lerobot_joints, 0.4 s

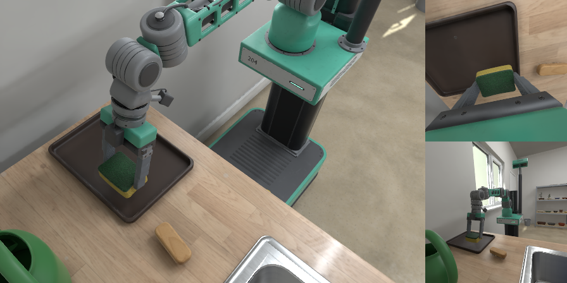R joints 0 32 41 27 -1 64 0, 743 1 75, 26 0 -96, -1 100 0, 85. Torso joints 542. Camera 971 395 748, -49 -36 -79, -64 76 6
{"j1.pos": 0.0, "j2.pos": 32.2, "j3.pos": 41.3, "j4.pos": 27.3, "j5.pos": -0.5, "j6.pos": 63.9, "j7.pos": -0.2, "grip.pos": 78, "t1.pos": 541.5}

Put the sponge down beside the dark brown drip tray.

{"j1.pos": -7.4, "j2.pos": 18.5, "j3.pos": 49.5, "j4.pos": 36.8, "j5.pos": 2.1, "j6.pos": 59.8, "j7.pos": 2.1, "grip.pos": 77, "t1.pos": 541.5}
